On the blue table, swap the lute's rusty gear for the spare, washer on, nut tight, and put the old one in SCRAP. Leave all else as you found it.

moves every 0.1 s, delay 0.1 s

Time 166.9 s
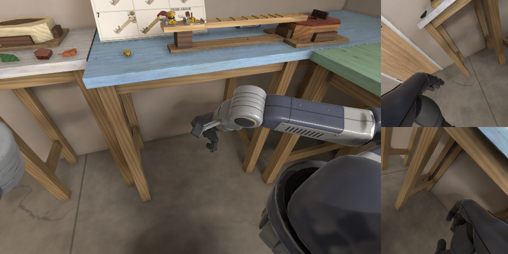C543 R511605347500600500448500585024t516520606i517574608m506543574r490540566l479539560e603555307 L366576263500600500552500415096t515512623i521394624m504394625r487393622l472396602e432544285

R500517499e500518501 L500518499e500518500
R500516499e500517501 L500516499e500517500
R500516499e500516501 L500516499e500517500
R500515499e499516501 L500516499e500517500
R500515499e500516501 L500516499e500517500
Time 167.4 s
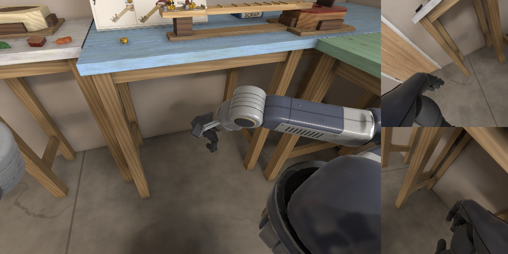C543 R511605347500600500448500585024t516520606i517574608m506543574r490540566l479539560e603555307 L366576263500600500552500415096t515512623i521394624m504394625r487393622l472396602e432544285

R500516500e500516501 L500516499e501516500
R500517500e500517501 L500517499e501517500
R500518499e500518501 L500518499e500519500
R500518499e500519501 L500518499e500519500
R500517499e500519500 L500518499e500519500
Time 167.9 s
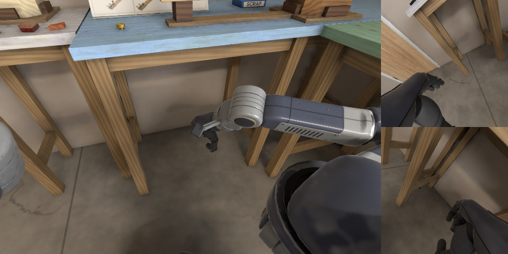C543 R511605347500600500448500585024t516520606i517574608m506543574r490540566l479539560e603555307 L366576263500600500552500415096t515512623i521394624m504394625r487393622l472396602e432544285

R500518499e500519501 L500519500e501520500
R500519500e500520501 L500519500e500520500
R500518500e500519501 L500518499e500519500
R500516499e500518500 L500517499e500518500
R500514499e500516500 L500514499e500517499
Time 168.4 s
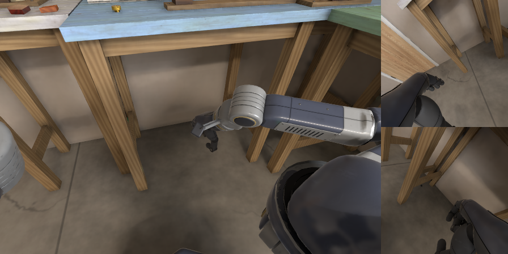C543 R511604347500600500448500585024t516520606i517574608m506543574r490540566l479539560e603555307 L366576263500600500552500415096t515512623i521394624m504394625r487393622l472396602e432544285

R500510500e499512500 L500510499e500514499
R500505500e499507501 L500506499
hold
hold
R500501499
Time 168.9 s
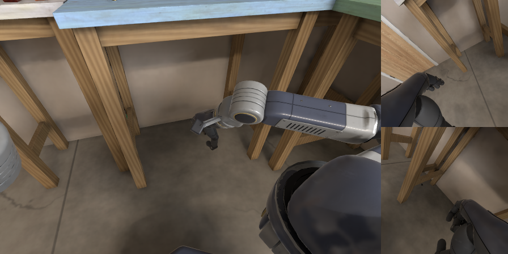C543 R511602347500600500448500585024t516520606i517574608m506543574r490540566l479539560e602553307 L366574263500600500552500415096t515512623i521394624m504394625r487393622l472396602e432543285

hold
hold
Re499508502
Re498525505
Re497540506
Re494543506
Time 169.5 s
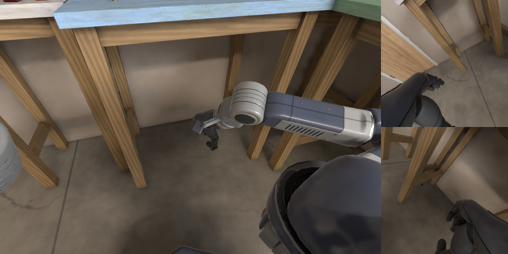C543 R511603347500600500448500585024t516520606i517574608m506543574r490540566l479539560e602564309 L366574263500600500552500415096t515512623i521394624m504394625r487393622l472396602e432543285

Re490542506
Re486541506
Re484539505
Re482537504
Re480536504
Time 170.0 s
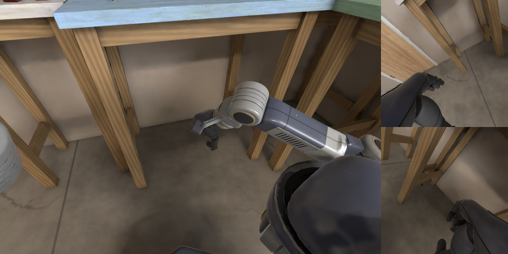C543 R511603347500600500448500585024t516520606i517574608m506543574r490540566l479539560e594586311 L366574263500600500552500415096t515512623i521394624m504394625r487393622l472396602e432543285

Re478534503
Re476532502
Re475529501
Re474527501
Re473525501
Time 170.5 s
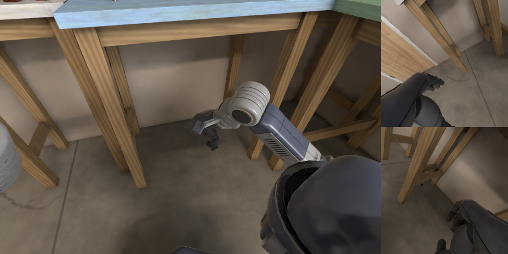C543 R511603347500600500448500585024t516520606i517574608m506543574r490540566l479539560e581604312 L366574263500600500552500415096t515512623i521394624m504394625r487393622l472396602e432543285

Re473523500
R504505499
R509514497500499500500e504513480
R515524495500498500500e516514464
R520534493500497500500e511523447
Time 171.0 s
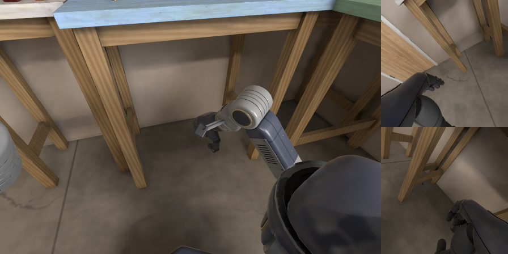C543 R514607346500600500447500585024t516520606i517574608m506543574r490540566l479539560e578614302 L366574263500600500552500415096t515512623i521394624m504394625r487393622l472396602e432542285

R523539492500496500500e491535435
R523541491500496500500
R520536492501497499500
R516525495501497499500e455523461
R513520496e438521475
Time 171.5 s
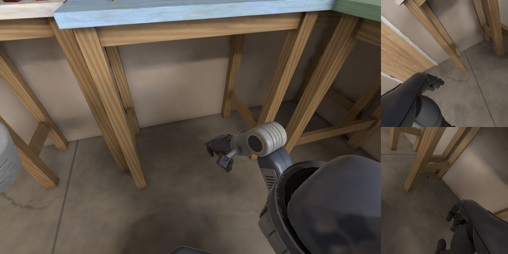C542 R525628342500600501442499581024t516520606i517574608m506543574r490540566l479539560e563631271 L366574263500600500552500415096t515512623i521394624m504394625r487393622l472396602e432543285

R512521496500498499500e435515481
R516526495500497499500
R521534492500497499500
R523541491500496500500e450496486
R524543490499495499500e472495489
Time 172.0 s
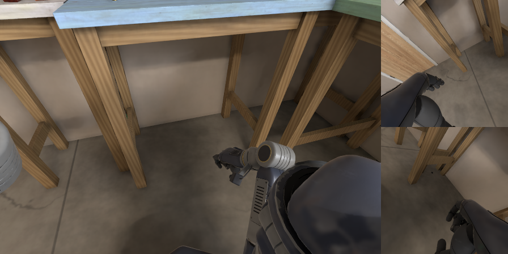C542 R535643339499600501438499578024t516520606i517574608m506543574r490540566l479539560e528634261 L366574263500600500552500415096t515512623i521394624m504394625r487393622l472396602e432543285

R525543491499496499500e487497492
R525542492500496499500e495499493
R525542491500496499500e501500495
R525542491500496499500e504500498
R524541492500496500500e506501501
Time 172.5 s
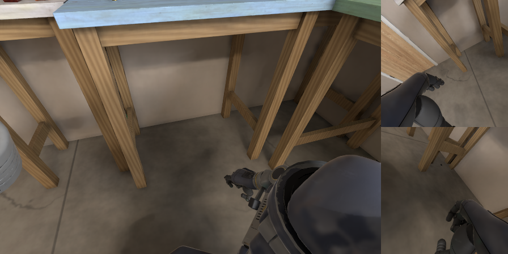C542 R548668334500600500432500573024t516520606i517574608m506543574r490540566l479539560e525633258 L366574263500600500552500415096t515512623i521394624m504394625r487393622l472396602e432543285

R523539492500497500500
R520532494500497499500
R515523495
R508513497501499500500
R503505499
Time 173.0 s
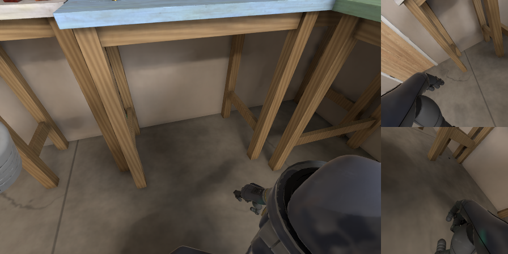C542 R559686330500600500428500569024t516520606i517574608m506543574r490540566l479539560e528634261 L366574263500600500552500415096t515512623i521394624m504394625r487393622l472396602e432543285

hold
hold
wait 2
B502498503
B508494512
B517489525
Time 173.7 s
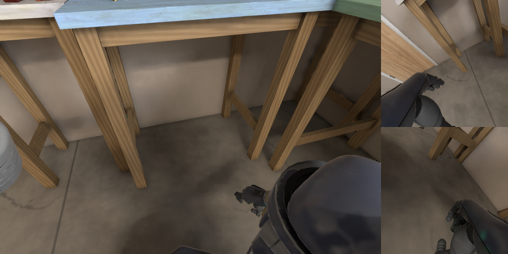C542 R559686331500600501427499569024t516520606i517574608m506543574r490540566l479539560e528634262 L366574263500600500552500415096t515512623i521394624m504394625r487393622l472396602e432543285

B525483538
B533478550
B539474559
B544471566
B547469570
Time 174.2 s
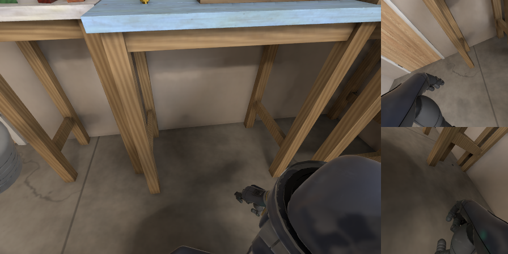C542 R559686331500600501427499569024t516520606i517574608m506543574r490540566l479539560e527634265 L366574263500600500552500415096t515512623i521394624m504394625r487393622l472396602e431543286

B549469572
B549469572
B547470570
B543472564
B537476556
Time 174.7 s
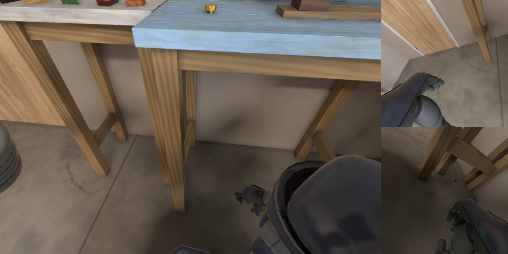C543 R559686330500600500427500569024t516520606i517574608m506543574r490540566l479539560e528634264 L366574263500600500552500415096t515512623i521394624m504394625r487393622l472396602e431543286

B530480547
B523484536
R500499500500500500500 B515489523
B506496509
hold
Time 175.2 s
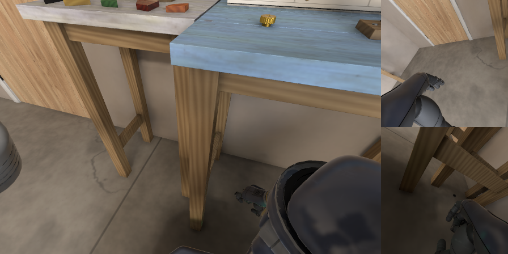C543 R559686330500600500427500569024t516520606i517574608m506543574r490540566l479539560e528634260 L366574263500600500552500415096t515512623i521394624m504394625r487393622l472396602e432542284

hold
hold
hold
Rt500500501i500502501m500501501
Rt501492509i499513505m499503510r500500504
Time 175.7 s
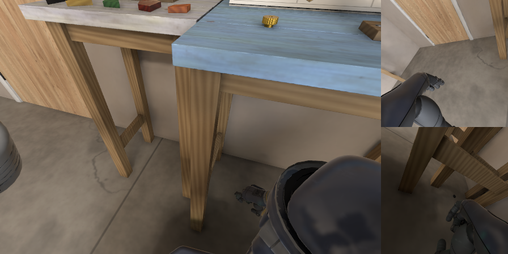C542 R559686331500600500427500569024t516520606i517574608m506543574r490540566l479539560e528634261 L366574263500600500552500415096t515512623i521394624m504394625r487393622l472396602e432543285

Rt501475514i500533506m498524533r499507526l500500514
Rt500459508i503543501m497561539r496541547l497516538
Rt497455493i505537495m499574523r494574538l492557541
Rt497468486i505522493m500563499r496579511l489583509
Rt498485489i502511495m500530491r502551491l493564489
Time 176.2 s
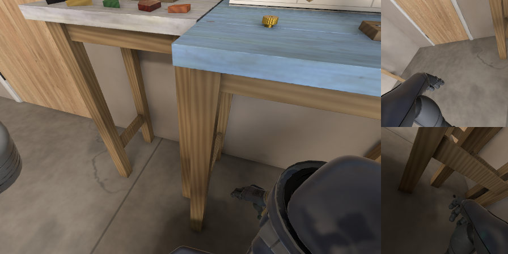C542 R559686331500600500427500569096t516473615i520623610m504610616r485595616l473574606e528634261 L366574263500600500552500415096t515512623i521394624m504394625r487393622l472396602e432543285

Rt500495495m500512495l499529482
Rt501499498i500502499r503508495l501509491
R499502504l501505494
R495507512501499499500
R491513522
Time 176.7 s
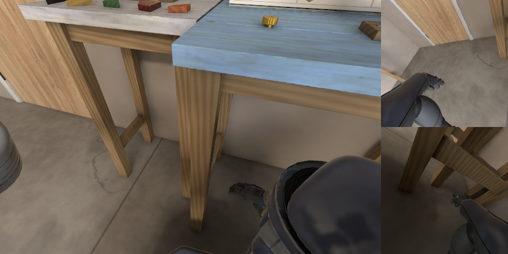C542 R558687332500600500427500569096t515464606i521630607m504630608r488631604l470624585e530634261 L366574263500600500552500415096t515512623i521394624m504394625r487393622l472396602e432543285

R488519532501498498500
R485523539502498498500
R484524542503498498500
R484524542503498498500
R484524541503498498500
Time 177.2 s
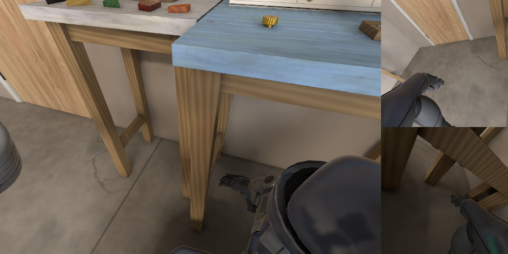C543 R551699352503600502425501566096t516464606i521630607m504630608r488631604l469625583e542635269 L366574263500600500552500415096t515512623i521394624m504394625r487393622l472396602e432543285

R485521536503498498500
R487516529
R489512523
R489509518
R488507516
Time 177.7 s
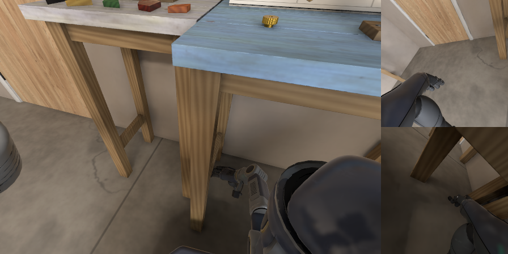C543 R544709369505600504423501564096t516464606i521630607m504630608r488631604l469625583e550633282 L366574263500600500552500415096t515512623i521394624m504394625r487393622l472396602e432543285

R487507516
R486506515
R485505514501500500500
R485504513
R486503512
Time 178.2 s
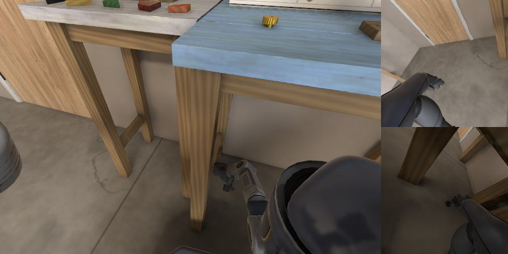C543 R536713377506600505423501564096t516464606i521630607m504630608r488631604l469625583e551630291 L366574263500600500552500415096t515512623i521394624m504394625r487393622l472396602e432543285

R489502509
R495501504
hold
hold
hold
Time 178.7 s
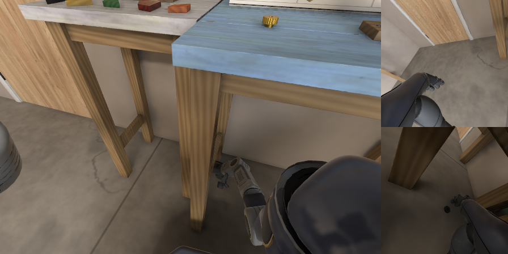C543 R532714380506600505423501564096t516464606i521630607m504630608r488631604l469625583e550629294 L366574263500600500552500415096t515512623i521394624m504394625r487393622l472396602e432543285

hold
R499500500
R498501500
R498503501
R498504501
R498504500
R498503500
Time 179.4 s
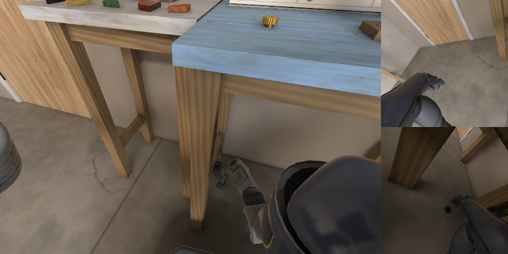C543 R531716381506600505423501564096t516464606i521630607m504630608r488631604l469625583e550629296 L366574263500600500552500415096t515512623i521394624m504394625r487393622l472396602e432543285

R499503500
R500503500
R500504500
R500503500
R500502500500499499500
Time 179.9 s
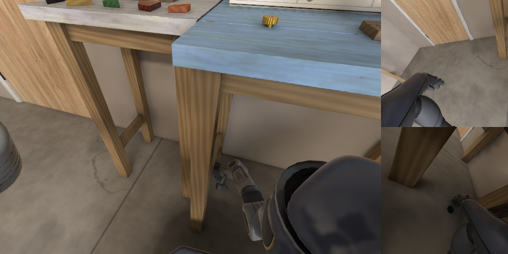C543 R531719381505600505423501564096t516464606i521630607m504630608r488631604l469625583e549628298 L366574263500600500552500415096t515512623i521394624m504394625r487393622l472396602e432543285

R500501500
hold
hold
R502500498
R504500496
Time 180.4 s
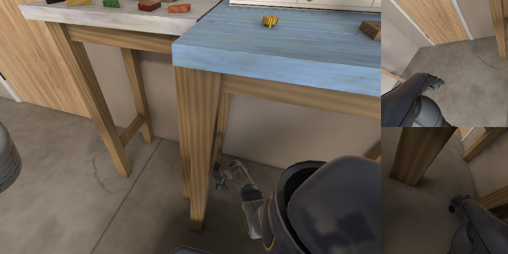C543 R531719380506600505423501563096t516464606i521630607m504631608r488631604l469625583e550628298 L366574263500600500552500415096t515512623i521394624m504394625r487393622l472396602e432543285

R505499495
R505499496
R507500495
R508500493
R508500492
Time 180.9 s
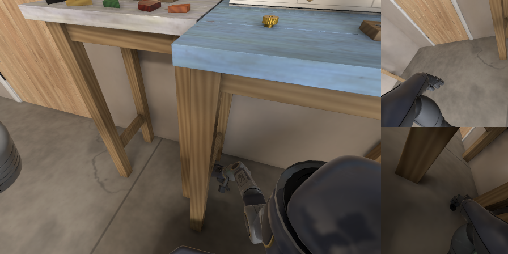C543 R535719377506600505423501563096t516464606i521630607m504631608r488631604l469625583e550629294 L366574263500600500552500415096t515512623i521394624m504394625r487393622l472396602e432543285

R509499492e505502492
R510499492500500500500
R510500492
R510500493m500499500
R510499492
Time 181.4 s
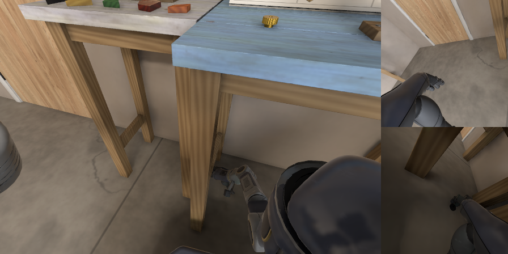C543 R540719373506600506423501564096t516464606i521630607m504631608r488631604l469625583e552631290 L366574263500600500552500415096t515512623i521394624m504394625r487393622l472396602e432543285

R510499492
R510499493
R509500492
R509500492
R510499492
